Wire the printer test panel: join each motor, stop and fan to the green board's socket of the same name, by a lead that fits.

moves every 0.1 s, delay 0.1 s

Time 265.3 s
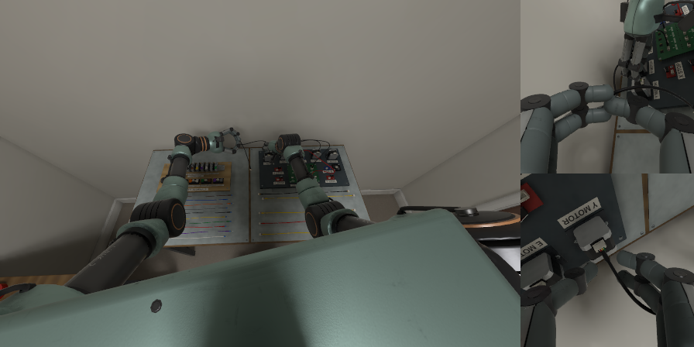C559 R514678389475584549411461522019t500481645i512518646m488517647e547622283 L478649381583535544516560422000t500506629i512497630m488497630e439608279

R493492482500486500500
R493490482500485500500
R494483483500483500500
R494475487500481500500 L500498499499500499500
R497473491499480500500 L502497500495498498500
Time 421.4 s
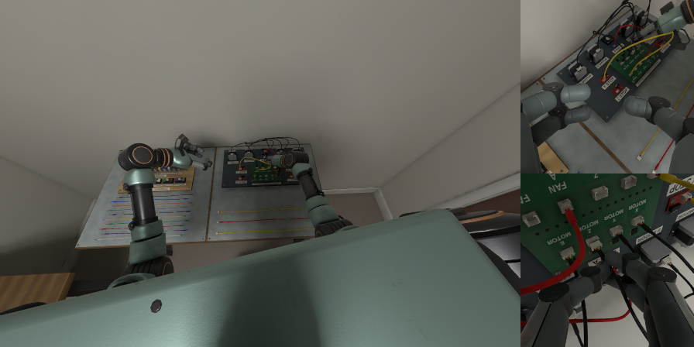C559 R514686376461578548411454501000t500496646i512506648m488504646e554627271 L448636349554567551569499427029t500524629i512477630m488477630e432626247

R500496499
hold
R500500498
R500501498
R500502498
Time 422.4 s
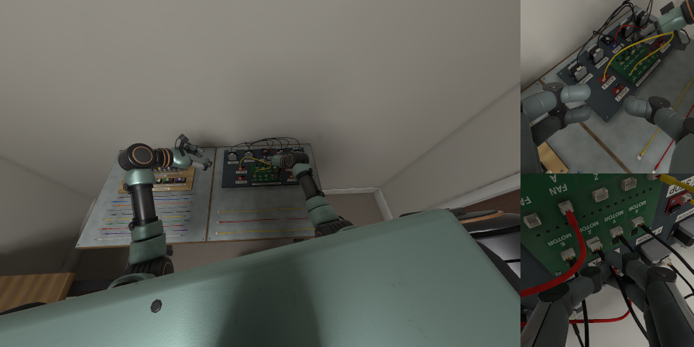C559 R514686376461578549411454501000t500496646i512506648m488504646e554627271 L448636349554567551569499427029t500524629i512477630m488477630e432626247

hold
R501502499t500512494i500488495m500493497
R501504498t500517491i500484493m500489495
R502505498t500518490i500483492m500488494
R502505498
R502506498
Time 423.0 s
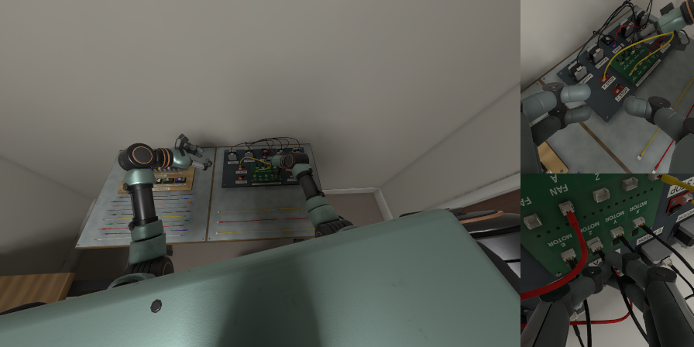C559 R514687376460578549411454501000t500498645i512506648m488503646e554627271 L448636349554567551569499427029t500524629i512477630m488477630e432626247

R502507498
hold
hold
hold
Rt500518489i500481490m500487493
R502507498t500521487i500478489m500484492
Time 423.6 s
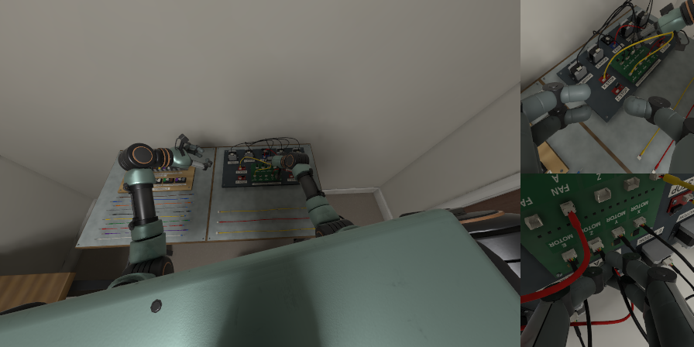C559 R514687377460578549411454501000t500499645i512506648m488503646e554627272 L448636349554567551569499427029t500524629i512477630m488477630e432626247

R502508497t500522487
R503509497i500477489
R503511497t500521487m500484492
R503512497
hold
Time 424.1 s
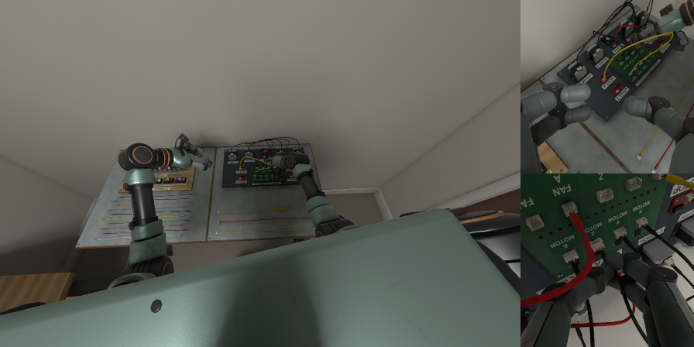C559 R514688377460577549412453501000t500501644i512507648m488503646e554627272 L448636349554567551569499427029t500524629i512477630m488477630e432626247

hold
hold
hold
Rt500522485i500475487m500482490
Rt500523485m500481490
R503512496t500523484i500474486
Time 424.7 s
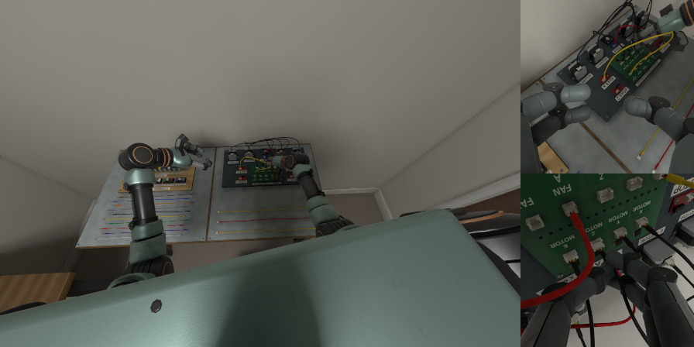C559 R514688377460577549412453501000t500501644i512507648m488503646e554627272 L448636349554567551569499427029t500524629i512477630m488477630e432626248

R503514495
hold
hold
Rt500520486
hold
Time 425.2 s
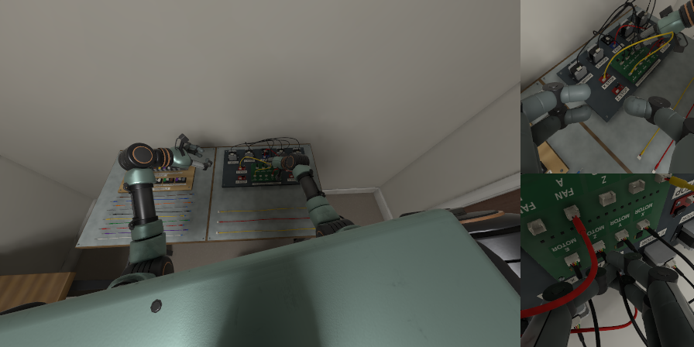C559 R514689377460577549412453501000t500503643i512507648m488501645e555627272 L448636349555567551569499427029t500524629i512477630m488477630e432626248

hold
R502505497t500518488i500475488m500484492
R501499498t500514491i500479490m500488493
R500496499t500512493i500481492m500490495
R500494499t500510495i500483493m500492496
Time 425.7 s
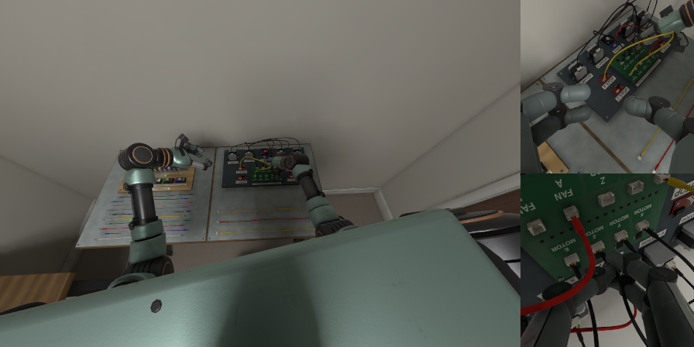C559 R514688376460578548411454502000t500502643i512506648m488501645e554627271 L448636349555567551569499427029t500524629i512477630m488477630e432626247

Rt500509495i500485493
Rt500509495i500486494m500493497
Rt500508495i500487494m500494497
Rt500508496
R501499499t500508496i500489494m500495497
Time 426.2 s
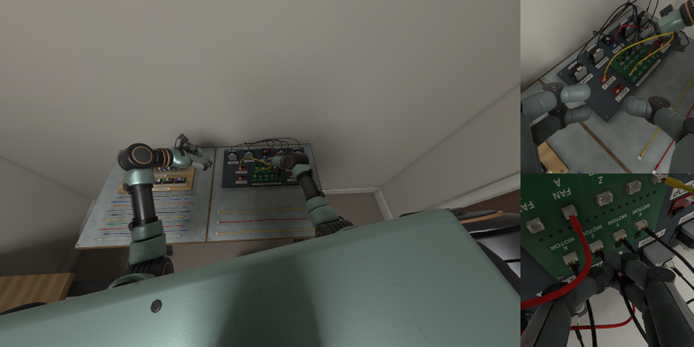C559 R514688375461578548411454502000t500500644i512505648m488502646e554627270 L448636348554567551569499427029t500524629i512477630m488477630e432626246

hold
hold
hold
R500499499
hold
hold
